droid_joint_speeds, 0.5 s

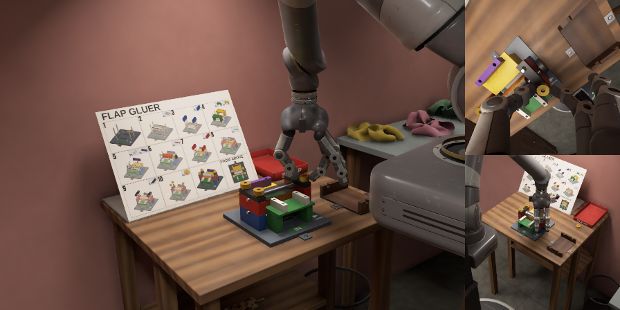R joints -30 44 -52 118 39 51 74, 521 -103 121, 0 0 -100, -79 -61 0, 24, tips 0 -24 175, 30 95 176, 0 23 178, -30 95 176. Torso joints 796. Base. Camera -238 735 547, 74 -60 -32, -64 -77 -4

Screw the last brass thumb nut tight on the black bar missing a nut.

[0.03, -0.06, -0.02, -0.07, -0.18, 0.08, -0.11, 0.76, 0.000, -0.010, 0.002, 0.000, 0.052, -0.033, 0.000, 0.012, 0.000, 0.000, 0.053, -0.033, 0.000, 0.000, 0.000, 0.000]
